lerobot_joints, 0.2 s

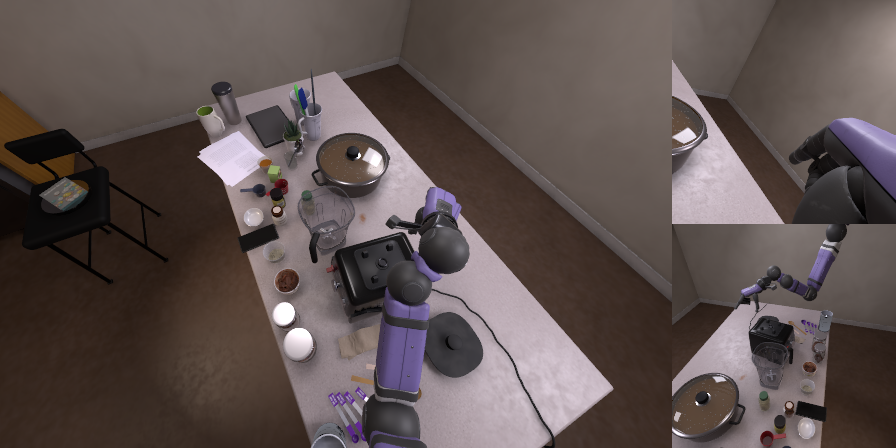R joints 29 22 110 35 -73 -16, 508 -347 322, 35 -13 -93, 60 -73 33, 65, tips 15 -10 122, 16 103 119, 7 37 87, -9 32 79, -18 33 70. Torso joints 569. Base. Camera 263 -24 842, 47 -18 -86, -36 -93 0
{"j1.pos": 28.6, "j2.pos": 22.3, "j3.pos": 110.1, "j4.pos": 35.3, "j5.pos": -72.8, "j6.pos": -15.9, "grip.pos": 70, "thumb_x.pos": 14.9, "thumb_y.pos": -10.0, "thumb_z.pos": 122.0, "index_x.pos": 16.0, "index_y.pos": 103.2, "index_z.pos": 118.7, "middle_x.pos": 6.6, "middle_y.pos": 36.6, "middle_z.pos": 87.1, "ring_x.pos": -8.9, "ring_y.pos": 31.6, "ring_z.pos": 78.6, "little_x.pos": -18.2, "little_y.pos": 32.7, "little_z.pos": 70.2, "t1.pos": 568.5, "forward.pos": 0.0, "left.pos": 0.0, "turn_left.pos": 0.0}

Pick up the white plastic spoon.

{"j1.pos": 28.6, "j2.pos": 22.3, "j3.pos": 110.1, "j4.pos": 35.4, "j5.pos": -72.7, "j6.pos": -16.1, "grip.pos": 70, "thumb_x.pos": 14.8, "thumb_y.pos": -9.7, "thumb_z.pos": 122.0, "index_x.pos": 15.9, "index_y.pos": 103.4, "index_z.pos": 119.0, "middle_x.pos": 6.6, "middle_y.pos": 36.5, "middle_z.pos": 87.0, "ring_x.pos": -9.2, "ring_y.pos": 31.5, "ring_z.pos": 77.7, "little_x.pos": -17.8, "little_y.pos": 32.8, "little_z.pos": 70.5, "t1.pos": 568.5, "forward.pos": -1.3, "left.pos": 19.2, "turn_left.pos": -2.9}
